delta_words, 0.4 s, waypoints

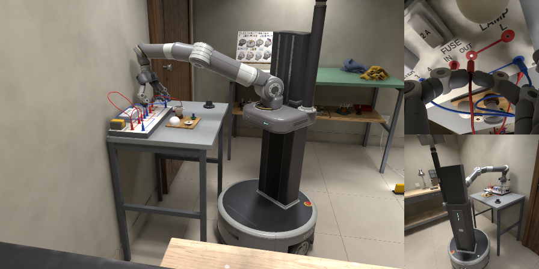R -286 514 1678, 14 98 -14, 73 0 68, 3, tips 0 -16 159, 30 95 176, 0 11 161, -30 95 176. Base. Camera 1396, 0 39 92, 100 1 0

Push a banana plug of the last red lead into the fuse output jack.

R down 6 away 3 tipnear 1 cw 4 tipright 1 close 3t500521486i500500499m500469477r500500500 B500500500
